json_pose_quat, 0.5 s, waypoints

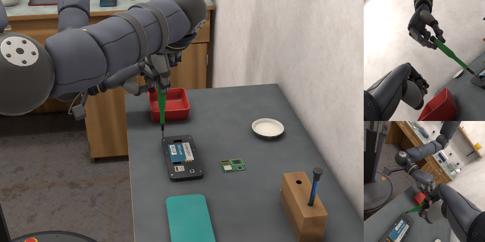R 410 -47 1024, 5 7 -100, -46 89 4, 3, tips 16 34 124, 16 59 125, 6 45 63, -10 43 56, -22 42 50. L 405 64 962, 84 25 -49, -51 3 -86, 0, tips 21 -44 80, 18 -48 125, 6 -43 74, -10 -40 67, -22 -39 60. Base. Camera 509 -868 1489, -6 83 -56, 100 7 -1
{"right": {"position": [0.410, -0.047, 1.024], "rotation": [0.034, -0.237, 0.970, 0.029], "gripper": 0.003, "thumb": [0.016, 0.034, 0.124], "index": [0.016, 0.059, 0.125], "middle": [0.006, 0.045, 0.063], "ring": [-0.010, 0.043, 0.056], "little": [-0.022, 0.042, 0.050]}, "left": {"position": [0.405, 0.064, 0.962], "rotation": [0.429, -0.644, 0.574, -0.267], "gripper": 0.000, "thumb": [0.021, -0.044, 0.080], "index": [0.018, -0.048, 0.125], "middle": [0.006, -0.043, 0.074], "ring": [-0.010, -0.040, 0.067], "little": [-0.022, -0.039, 0.060]}, "base": [0.000, 0.000, 0.000]}

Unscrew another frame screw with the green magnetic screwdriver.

{"right": {"position": [0.410, -0.049, 1.024], "rotation": [0.042, 0.210, 0.977, 0.015], "gripper": 0.000, "thumb": [0.017, 0.052, 0.118], "index": [0.020, 0.041, 0.117], "ring": [-0.011, 0.042, 0.056]}, "left": {"index": [0.017, -0.048, 0.124], "middle": [0.006, -0.043, 0.075]}}
